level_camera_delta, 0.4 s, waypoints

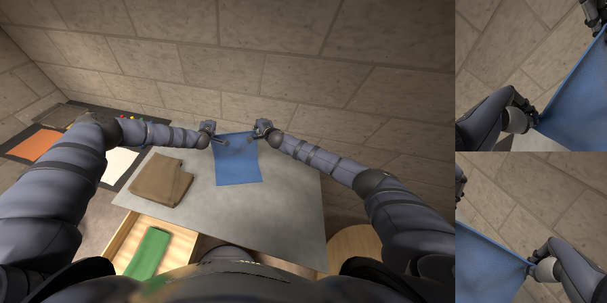R 152 576 573, -9 90 43, -11 -44 89, 0, tips 17 42 125, 22 53 126, 5 50 125, -13 47 122, -28 48 109. L -82 588 572, -5 90 42, -18 41 -89, 0, tips 16 -38 125, 21 -51 126, 3 -50 125, -13 -47 121, -28 -49 109. Base. Head 0 53. Camera 1628, 0 80 61, 100 0 0

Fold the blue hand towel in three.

R501504505501500500500t503537481i497478490m500491495l500500500 L500504505501500500500t504463481i498523489m501510494r501500500l500500500 B500500500 E500500
